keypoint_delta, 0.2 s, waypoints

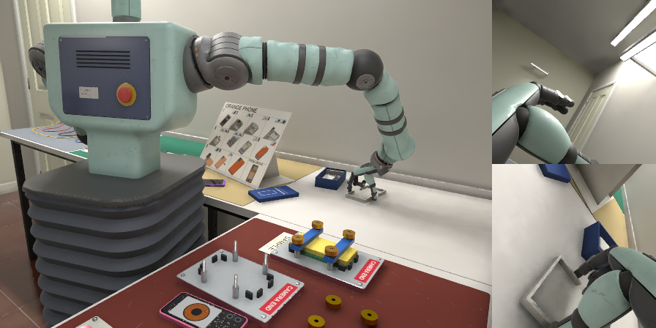R 371 373 1037, 12 98 12, -68 -1 73, 49, tips 13 -3 105, 13 81 105, 5 36 62. L -451 -98 1412, 8 -11 99, 90 44 -3, 81, tips 13 10 103, 18 -89 104, 3 -89 105. Base. Camera 386, 1 27 96, 100 -2 0

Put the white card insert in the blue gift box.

R500500500487500514513500486t500507500i500492500m500501500 B500500500
